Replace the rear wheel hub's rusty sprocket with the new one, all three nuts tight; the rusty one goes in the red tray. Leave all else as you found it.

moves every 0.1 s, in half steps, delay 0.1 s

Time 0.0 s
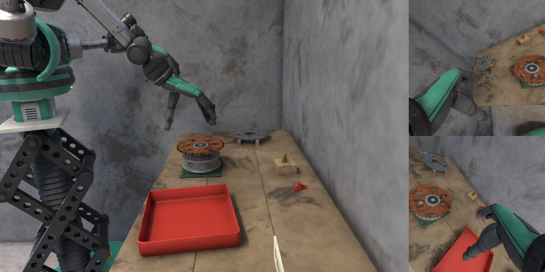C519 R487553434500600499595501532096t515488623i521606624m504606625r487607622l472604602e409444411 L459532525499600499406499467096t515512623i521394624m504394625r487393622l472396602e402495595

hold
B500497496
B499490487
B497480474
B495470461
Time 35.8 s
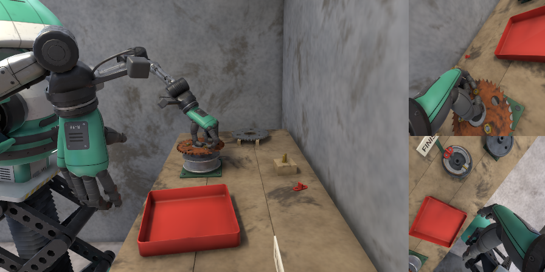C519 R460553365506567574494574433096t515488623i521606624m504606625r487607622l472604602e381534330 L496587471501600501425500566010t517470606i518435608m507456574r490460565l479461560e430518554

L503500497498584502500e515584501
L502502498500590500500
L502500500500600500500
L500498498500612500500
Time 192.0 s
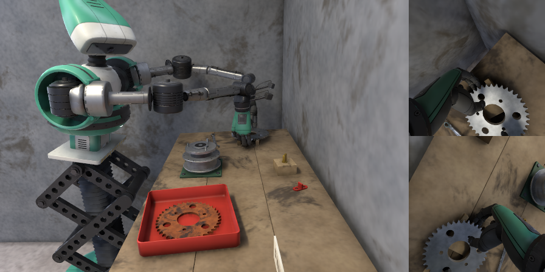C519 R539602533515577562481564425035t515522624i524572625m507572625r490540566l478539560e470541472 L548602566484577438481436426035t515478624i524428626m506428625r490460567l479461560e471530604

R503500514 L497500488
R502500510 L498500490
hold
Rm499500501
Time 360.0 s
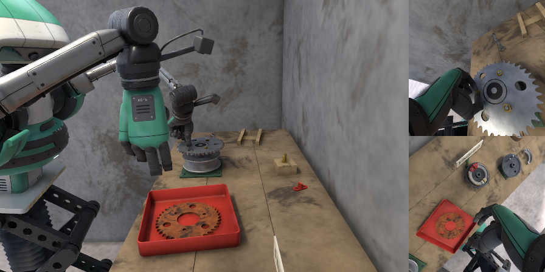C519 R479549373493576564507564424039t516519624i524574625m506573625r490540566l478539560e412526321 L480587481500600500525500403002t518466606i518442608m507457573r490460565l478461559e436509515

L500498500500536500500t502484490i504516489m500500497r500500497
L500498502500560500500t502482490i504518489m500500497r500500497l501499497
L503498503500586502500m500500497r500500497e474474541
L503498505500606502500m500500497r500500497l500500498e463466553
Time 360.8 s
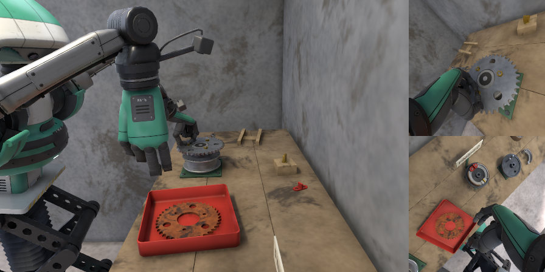C519 R479549373493576564507565424039t516519624i524574625m506573625r490540566l478539560e412527321 L481587482499600499418499443001t518466606i518443608m507457566r490460558l479460553e422503536

L502500502500618502500
L502502502498616500500m500499498r499499499l500499499e432562593
L500502502498606498500
L500502502498594500500
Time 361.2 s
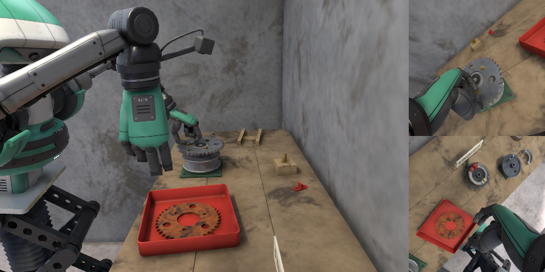C519 R479549373493576564506565424039t516519624i524574625m506573625r490540566l478539560e412527321 L481587482499600500402499519001t518466606i518442608m507456563r490458557l478458551e410513553

L500502500500586500500m500499499r500499499
L500502500500582500500
Re498500500 L500502500498580500500e501546512
L500502498498582500500e512568508
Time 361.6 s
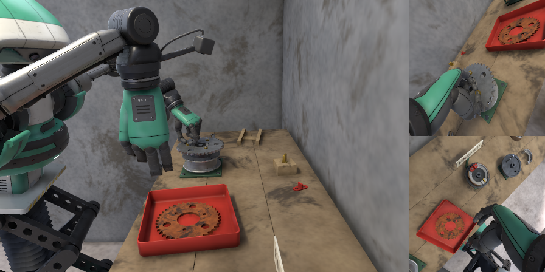C519 R479549373494576564506565424039t516519624i524574625m506573625r490540566l478539560e412527321 L482587482500600501424499565002t518466606i518442609m507455563r490458556l478458551e407516556

L500502498498590502500e524580499
L498502498498594502500
L498502498498590500500
L497502497498580500500
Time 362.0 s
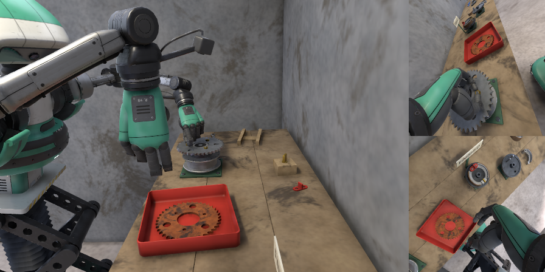C519 R479549373493576564506564424039t516519624i524574625m506573625r490540566l478539560e412526321 L482587482500600501483499599002t518465607i518442609m507455563r490458556l478458551e414531554

L498502498498574502500
L498504498500570502500
L496502499500566500500
L496502499500560500500
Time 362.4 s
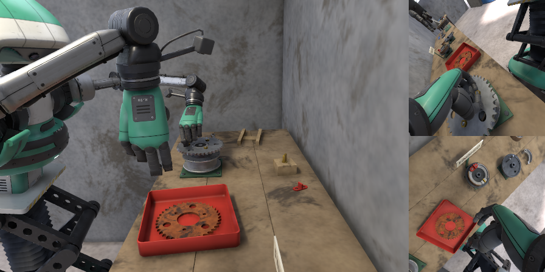C519 R479549373494576564507564424039t516519624i524574625m506573625r490540566l478539560e412526321 L482587481500600500531500595002t518466607i518442609m507455563r490458556l478458551e423534547

L496504499500552502500e536498459
L496504499502548502500
L496504499502542500500
L496504499500538500500
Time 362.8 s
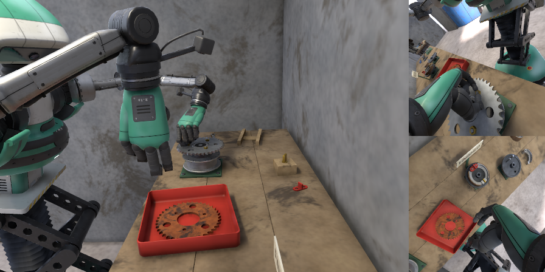C519 R479549373493576564507564424039t516519624i524574625m506573625r490540566l478539560e412526321 L482587481500600500561500579002t519466607i518442609m507455563r490458556l478458551e429534539

L496504499500530502500
L496504501500524502500
L496504501502516502500
hold
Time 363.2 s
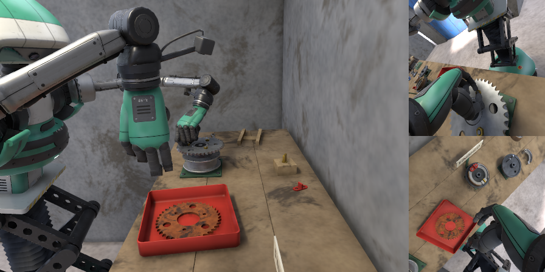C519 R479549373493576564506564424039t516519624i524574625m506573625r490540566l478539560e412526321 L481587481499600499573501568003t521466607i518442609m507455563r490458556l478458551e431534535

L496504501502502500500
Lt498481488i504519486r500499500
hold
L500500500500500500500
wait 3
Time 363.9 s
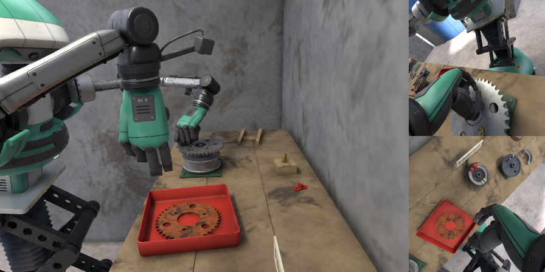C519 R479549373493576564507564424039t516519624i524574625m506573625r490540566l478539560e412526321 L482587481500600499574501568003t520466607i519442609m507455563r490457556l478458551e432534535

L498502500500498500500t498487493i502513492
L497504503500494500500t499497498i500503498
L497504503502492502500t500501500i498500500
L498502500502492502500i496498500
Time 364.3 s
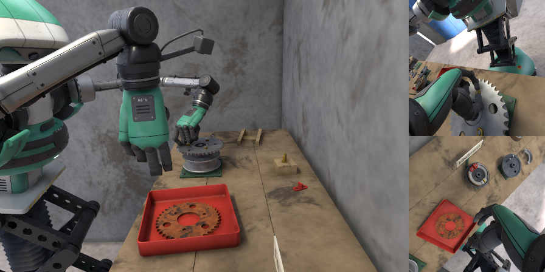C519 R479549373494576564507564424039t516519624i524574625m506573625r490540566l478539560e412526321 L481587481500600500571500570003t519467607i520442609m507455563r490457556l478458551e431534536

Lt502503500i499498500
L500498500t501503501i499497500
L500496500t499506500i498493499m500501503r500501502l500501501
Lt498503500m500501506r500500504l500500503
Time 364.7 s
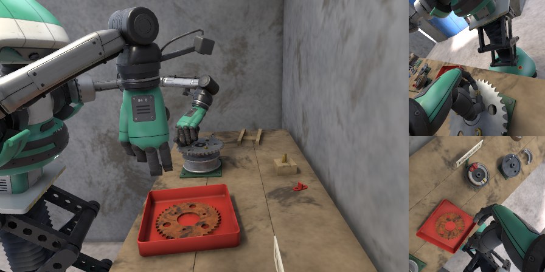C519 R479549373493576564506564424039t516519624i524574625m506573625r490540566l478539560e412526321 L481587481499600500570500572009t520471607i518438609m507455563r490457556l478458551e431534536

L500496500r500501504l501502505
Lt498499500i500499500m500500506l500501503
Lm500500506r500503504l501502504
Lr500502504
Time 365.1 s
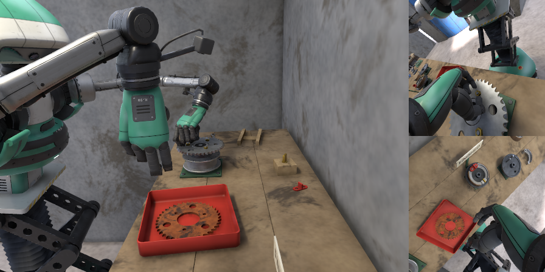C519 R479549373493576564507564424039t516519624i524574625m506573625r490540566l478539560e412526321 L481587481499600500570500572012t518472607i517434608m507456570r490458561l478460556e431534536

Lr500501505l501501503
L500492500r500500502
L502480498m499500501r500500502l500500501
L509470494500488500500
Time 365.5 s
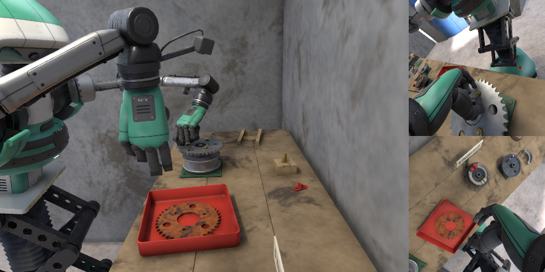C519 R479549373493576564507564424039t516519624i524574625m506573625r490540566l478539560e412526321 L481585481499600500570500572011t518472607i517434608m506456574r490460565l479461559e431534536

L517470486500470500500
L528478479500446500500e490488512
L535486474500422498500e481488527
L539492471500406498500e475490534
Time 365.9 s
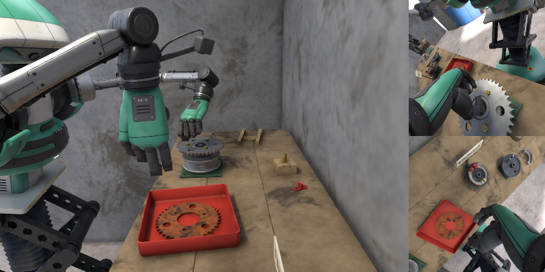C519 R479549373493576564507564424039t516519624i524574625m506573625r490540566l478539560e412526321 L487581477499600501542500591011t518472607i518434608m506456574r490460566l479461559e429531538

L540498469498400498500e473490535
L539502471498408498500e479484525
L533508474500418498500
L522514481500436500500
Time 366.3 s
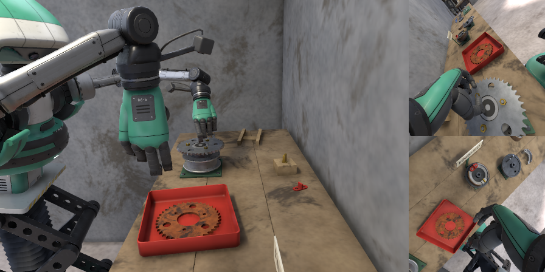C519 R479549373493576564507564424039t516519624i524574625m506573625r490540566l478539560e412526321 L494581472499600500486499599011t518472607i518434608m506456574r490460566l479461559e426529543

L514518489498454498500
L507518496500472498500
hold
L500502498500496500500
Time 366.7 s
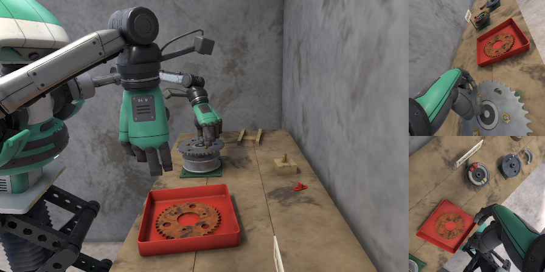C519 R479549373493576564507564424039t516519624i524574625m506573625r490540566l478539560e412526321 L497584470499600500457500590011t518472607i518434608m506456574r490460566l479461559e424528545

hold
hold
hold
L501506504500492500500t500498499i500502499
L502512508500484500500t500496498i500504498m500500498r500499498l500499499
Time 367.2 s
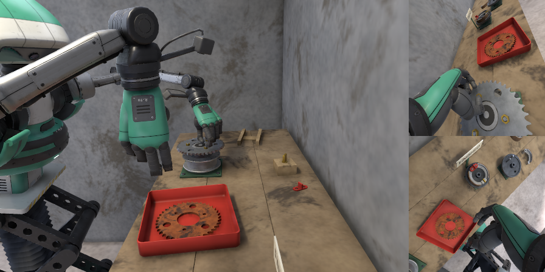C519 R479549373493576564507564424039t516519624i524574625m506573625r490540566l478539560e412526321 L497584470499600500455500590011t518471607i518434608m506456574r490460566l479461559e424528545

L502516508500484500500t500499499i500502499m501500500r500499500l500499500
L501514504t500501500i500500501m500500501l500500501
L500510502500496500500i500499501r500500501
hold
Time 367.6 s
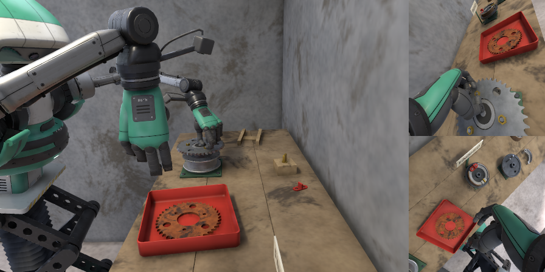C519 R479549373493576564507564424039t516519624i524574625m506573625r490540566l478539560e412526321 L497587471499600500449500586009t518470606i518436608m506456574r490459566l478461560e423528546

hold
hold
L500500500
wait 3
L500498500500502500500t500495500i500505500
L500496500500504500500
L500496500500506500500i500505500e502494498
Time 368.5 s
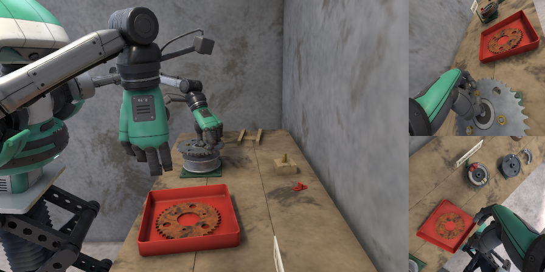C519 R479549373493576564507564424039t516519624i524574625m506573625r490540566l478539560e412526321 L497587471499600500449500586007t518469606i518437608m506456574r490459566l478461560e423528546

L500498500500506500500t500499500i501505500
L500498500500506498500t500503500i501505500
L500500500500506500500i501505500
L500500500500510500500t500501500i500501500
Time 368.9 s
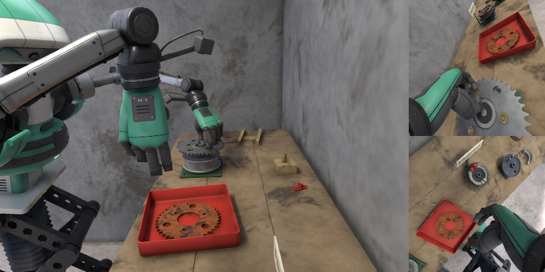C519 R479549373493576564507564424039t516519624i524574625m506573625r490540566l478539560e412526321 L497587471500600500453500588004t518468606i519443608m506456574r490459566l478461560e424528545

L498502500500516500500t500495498i500504497m500500499r500500499l501500499
L498502500500536500500m500500498r500500498l501500498
L498502498500554500500m500500497r500500497
L500500498500554500500t500496498i501505497l500499498
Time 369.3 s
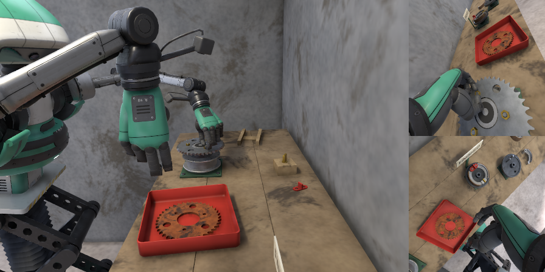C519 R479549373494576564507564424039t516519624i524574625m506573625r490540566l478539560e412526321 L497587471499600500464500593002t517467606i518443608m506456574r490459565l479461559e425530544

L500502498500544500500i501506497m500500498r500500498
L500502498500548500500t500495498i501507497m500500498l500499498e523508466
L500502498500558500500t500494497r500500498
L499502496500562500500i502508496m500500498
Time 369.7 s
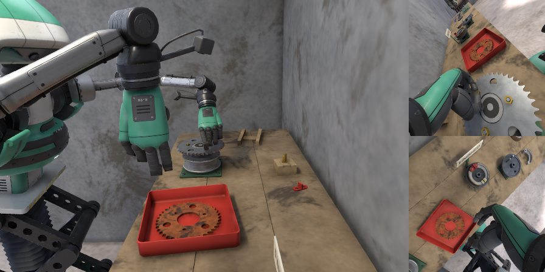C519 R479549373494576564507564424039t516519624i524574625m506573625r490540566l478539560e412526321 L497587471500600500504500600002t518467606i518443608m506456570r490459563l479460556e431534535

L499502496500558500500
L499502496500552500500t500492496i502509495l500500499
L499502496500546500500e523498448
L497502497502542500500t499491495i501510494m500500499r500499499
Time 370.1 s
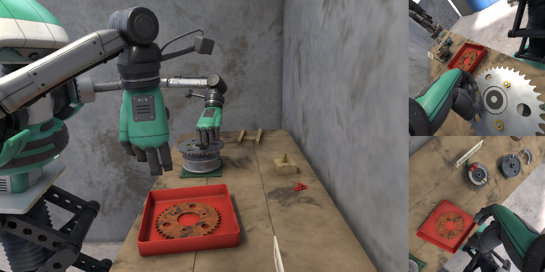C519 R479549373493577564507564424039t516519624i524574625m506573625r490540566l478539560e412526321 L497587471500600499542501591002t519467607i519443608m506456569r490459561l479460555e437535525

L497504497502538500500
L500504498502530500500t498489494i502511493m500500498r499499498l500500499
L499504496500522502500
L500504498500512502500t498488493i503513492
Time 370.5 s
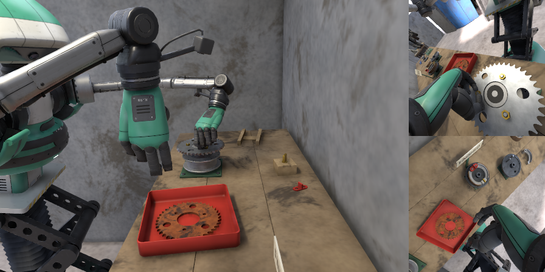C519 R479549373493576564507564424039t516519624i524574625m506573625r490540566l478539560e412526321 L497587470500600500562501578003t521467607i518443608m506456567r490458560l478460554e440535517

L500504498500506500500
Lt497486492i503514491m500500499r500500499l501499499
L500504498502500500500
hold
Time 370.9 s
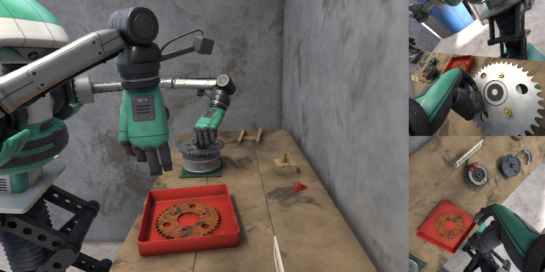C519 R479549373493576564507564424039t516519624i524574625m506573625r490540566l478539560e412526321 L496587470499600499565501576003t521467607i518443608m506456566r490458559l478459554e440535517

Lt497485491i503515490m500499499r500499499l500500499
L500500500500500500500
Lt497483490i503516489r500499499
hold
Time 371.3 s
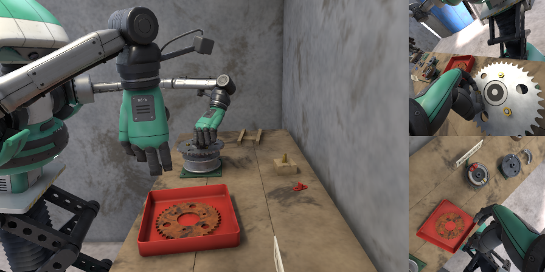C519 R479549373493576564507564424039t516519624i524574625m506573625r490540566l478539560e412526321 L497587470499600499565501576003t521467607i519443608m506455565r490458558l478459553e440535516

Lt497482489i503518488m500500499r500500499l500500499
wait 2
L500500500t498481488i504519487m500500499r500499499l500499499
hold
L500500500500500500500t498486492i503514491
L500502498500498500500t499496498i501504498r500501500l500501500
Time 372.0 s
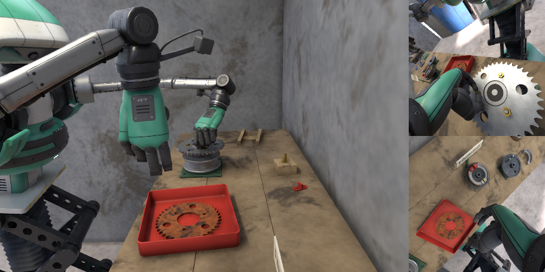C519 R479549373494576564507564424039t516519624i524574625m506573625r490540566l478539560e412526321 L496587470499600499565501576003t520467607i518443609m506455564r490457556l478458551e440535517

L502504498502494500500t500501500i500499500m500500501r500501501l500501501
L502504498502492500500t500502500i500498500
L500502498500492500500t500503500i500497500
Lt500503501i500497500
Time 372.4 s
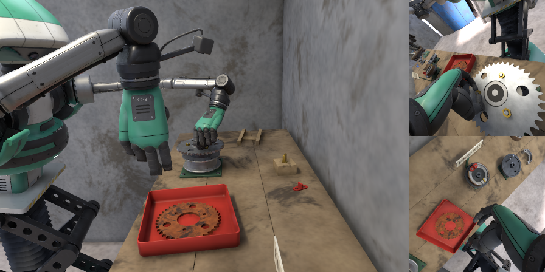C519 R479549373494576564507564424039t516519624i524574625m506573625r490540566l478539560e412526321 L497588470499600500562500579005t520469607i518441609m506455564r490458557l477459552e439535518

L500498500t500506501i500493500m500501502r500501502l501500501
L500496500t498503500i499494500m500501505
L500494500t498500499m500500506r500501506l501502503
Li499499499m500500506r500501505l501503504
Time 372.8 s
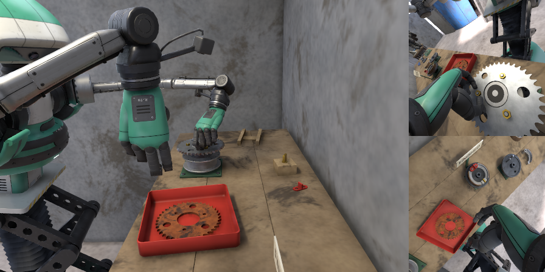C519 R479549373493576564507564424039t516519624i524574625m506573625r490540566l478539560e412526321 L497587470499600500561501580013t519474607i518435608m506456568r490459559l478459553e439535518

Lm500500505r500501504
Lr500500502l500500502
Lt499500500r500500502l500500502
Lm500500501r500500502
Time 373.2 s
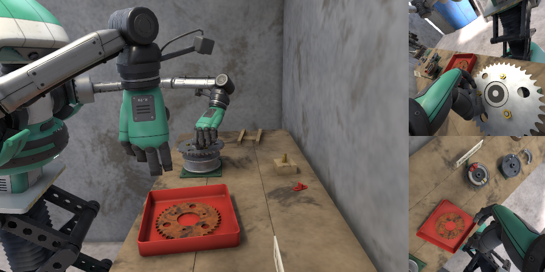C519 R479549373493576564507564424039t516519624i524574625m506573625r490540566l478539560e412526321 L497587470499600500561501580011t518472607i517434608m506456574r490460564l478462557e439535518

L498490502l501500502
L499474506
L500466518500482500500
L501470534500452500500l500499501
L503482553500422500500e450488605
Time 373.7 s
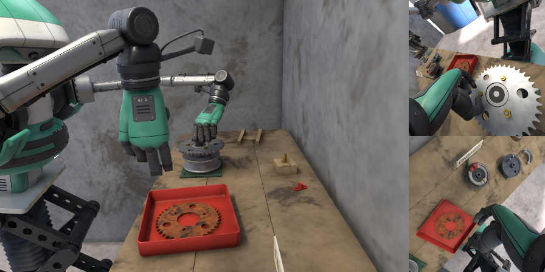C519 R479549373493576564507565424039t516519624i524574625m506573625r490540566l478539560e412526321 L497583471499600500558500582011t517472607i517434608m506457574r490460566l479462559e439534521

L504490567500402500500e432486617
L504498565498396500500e422488611
L504502554498402500500
L502514538498424500500
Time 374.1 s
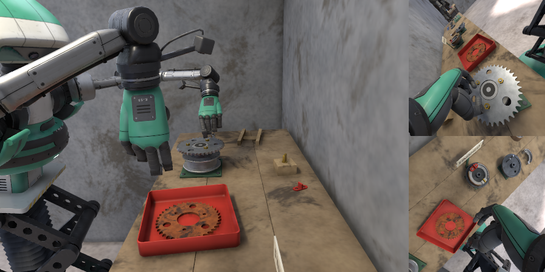C519 R479549374493576564507564424039t516519624i524574625m506573625r490540566l478539560e412526321 L498581485500600500490500600011t517472607i517434608m506457574r490460566l479461560e423531546

L501518524500446500500
L501520514500468500500
hold
hold
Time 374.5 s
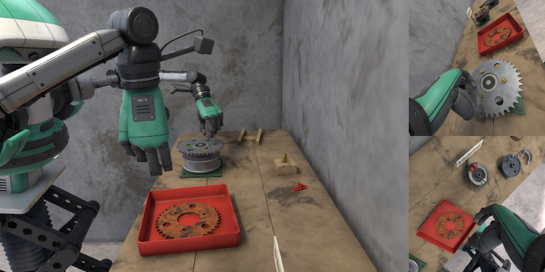C519 R479549373493576564506565424039t516519624i524574625m506573625r490540566l478539560e412526321 L498584489499600500458500591011t517472607i517434608m506457574r490460566l479461560e418531551

L500500500500500500500
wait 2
L498500500t500499500
L498506500500494500500t500498499i500502499
L498512502500486500500t501496498i501504498m500500498r500500498l500500498
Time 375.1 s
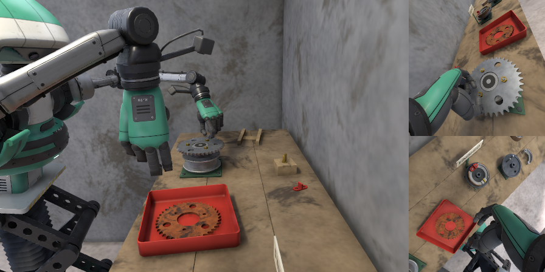C519 R479549373493576564507564424039t516519624i524574625m506573625r490540566l478539560e412526321 L498585490499600500456500590011t517471607i517434607m506457574r490460566l479461560e417531552

L500514502500488500500t500499500i500501500m500500501r499500500l500500499
L500512502500492500500t500498499i500502499m500500499r500500499
L500508500t500502501i500499501m500500501r500500501l500500501
hold
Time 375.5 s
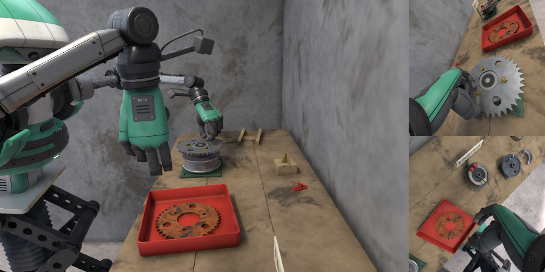C519 R479549373493576564507564424039t516519624i524574625m506573625r490540566l478539560e412526321 L498587490499600500450500587007t517469606i518436607m506457573r490460565l479461559e416532552

L500500500t500502501r500500501
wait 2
L500500500500502500500t500495500i500505500
L500500500500506500500
L500498500500506500500
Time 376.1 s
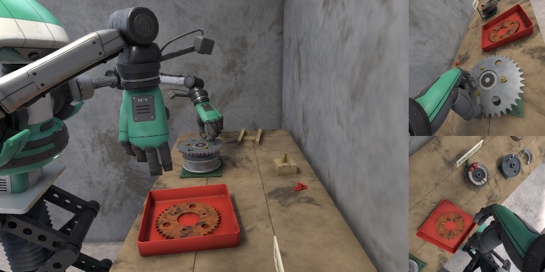C519 R479549373493576564507564424039t516519624i524574625m506573625r490540566l478539560e412526321 L498587490499600500451500587008t518470607i518436608m506457574r490460566l478461559e417532552

L500498500500506500500t500498500i501505500
L500498500500506500500t500503500
L500500500500506500500i501505500
L498502500500508500500t500498498i500503498e503496497
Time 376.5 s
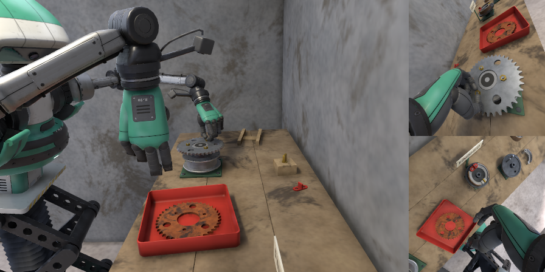C519 R479549373493576564507564424039t516519624i524574625m506573625r490540566l478539560e412526321 L498587490499600500455500589002t518467607i519442608m506457574r490460566l478461559e417532552

L498502500500516500500t500496498m500500499r500500499l501500499
L498502500500536500500t500495498i500503498m500500498r500500498l501500498
L498502500500554500500i501504498m500500497
L500502498500550500500t500496499i501506498r500499498l500500498
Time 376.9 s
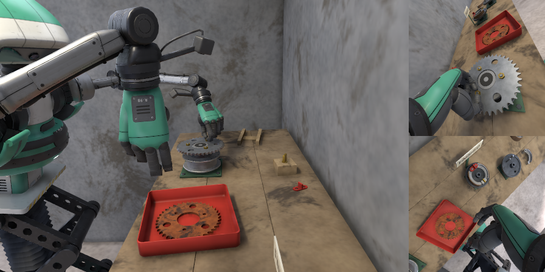C519 R479549373494576564507564424039t516519624i524574625m506573625r490540566l478539560e412526321 L498587490499600500471500596002t517466606i518442608m506457573r490460565l479461558e421534548

L500502498500540500500t500495498i501506497m500500498r500499498
L498502498500544500500i501507497m500500498r500499498l500499498e528502467
L498502500500558500500t501494497r500500498
L500502500500562500500
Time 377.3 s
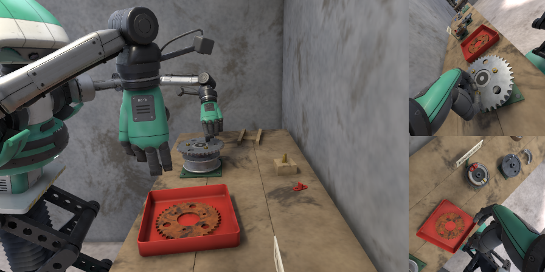C519 R479549373494576564507564424039t516519624i524574625m506573625r490540566l478539560e412526321 L498587490499600500504500600002t517466606i518443608m506456570r490459562l479460556e427535541

L500504498500558500500t501492496i502508496m500500499
L498504498502552500500
L498504500502546500500t500491495i502510495m500500498r500499499l500500499
L498504500502540500500
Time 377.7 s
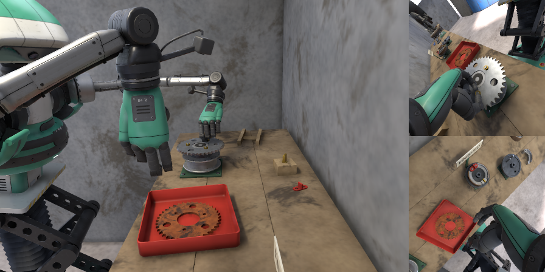C519 R479549373493576564507564424039t516519624i524574625m506573625r490540566l478539560e412526321 L498587489500600500542501591002t519467607i519442608m506456569r490459561l479460555e434536531

L498504500502536500500t499489494i501511494r500499498
L498504500502530500500
L500504500500524500500t499488493i503512493m500499499l500500499
L500504500
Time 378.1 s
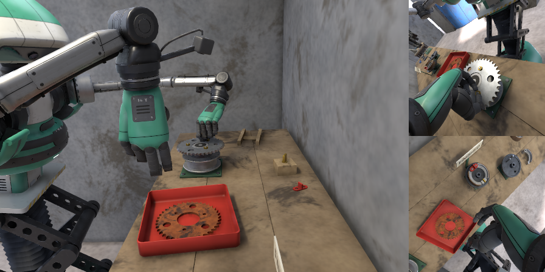C519 R479549373493576564507564424039t516519624i524574625m506573625r490540566l478539560e412526321 L498587489500600500562501578003t520467607i518442608m506457567r490458560l478460554e437536524

Lt499486492i502513492
L500502498502500500500
Le502492498
Lt503486493i504515491m500500499r499500499l500499499
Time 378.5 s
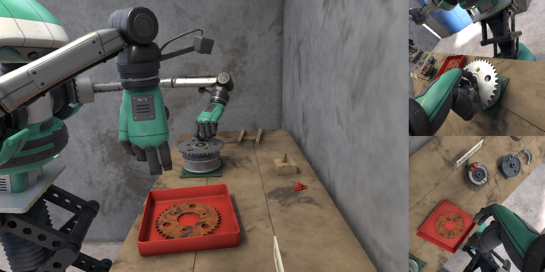C519 R479549374493577564507564424039t516519624i524574625m506573625r490540566l478539560e412526321 L497588490499600499565501576002t516466606i518442608m506456566r490458559l478460554e437536524

hold
Lt500485492i503516490m500500498r500499498
L500500500500500500500
Lt499484491i504517489l501500499
